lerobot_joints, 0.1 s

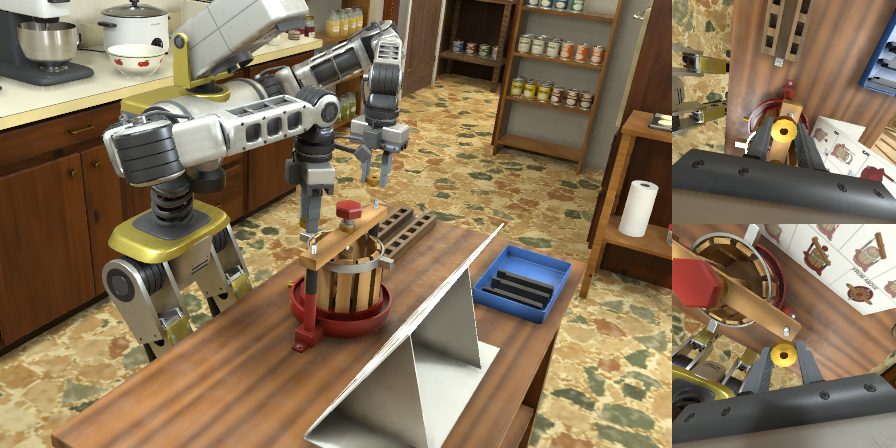R joints 113 42 -93 111 -69 96 -155, 384 -146 257, -1 0 -100, 70 -71 -1, 33. L joints 125 33 -108 107 -61 85 157, 392 110 259, -1 0 -100, 100 -1 -1, 31. Torso joints 389. Base. Camera 891 -1066 764, -40 81 -44, 88 47 7
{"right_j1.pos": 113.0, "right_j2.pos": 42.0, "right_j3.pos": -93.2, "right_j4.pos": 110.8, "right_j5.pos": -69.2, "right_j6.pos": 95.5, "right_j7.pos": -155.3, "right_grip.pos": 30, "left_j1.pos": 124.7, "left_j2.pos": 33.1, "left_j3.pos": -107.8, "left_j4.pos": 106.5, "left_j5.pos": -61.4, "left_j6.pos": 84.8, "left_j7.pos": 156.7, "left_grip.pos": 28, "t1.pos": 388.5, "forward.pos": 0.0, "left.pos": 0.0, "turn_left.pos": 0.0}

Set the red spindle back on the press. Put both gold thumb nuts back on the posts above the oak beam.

{"right_j1.pos": 112.6, "right_j2.pos": 40.7, "right_j3.pos": -93.0, "right_j4.pos": 108.1, "right_j5.pos": -70.1, "right_j6.pos": 95.8, "right_j7.pos": -157.1, "right_grip.pos": 21, "left_j1.pos": 124.3, "left_j2.pos": 31.9, "left_j3.pos": -107.9, "left_j4.pos": 104.0, "left_j5.pos": -61.9, "left_j6.pos": 84.9, "left_j7.pos": 156.7, "left_grip.pos": 1, "t1.pos": 388.6, "forward.pos": 0.0, "left.pos": 0.1, "turn_left.pos": 0.0}
